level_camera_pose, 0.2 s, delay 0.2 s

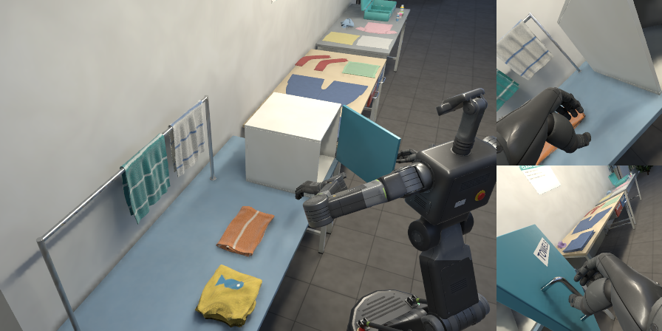R 733 1234 1787, -93 34 16, 17 0 99, 24, tips 15 27 125, 21 66 125, 4 66 125, -13 67 121, -28 69 109. L 252 1276 1530, -20 97 16, 74 26 -62, 38, tips 15 -20 125, 21 -73 125, 4 -74 125, -13 -74 122, -28 -76 109. Base. Camera 1439, -1 58 82, 100 2 0
R683809697407534516517500599024t500500500i500500500m500500500r500500500l500500500 L563819633480597516574526438038t500500500i500500500m500500500r500500500l500500500 B500500500

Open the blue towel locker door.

R693807690409534523525500597004t501512497i500493499m500495499r500495500l500495500 Lm500501500
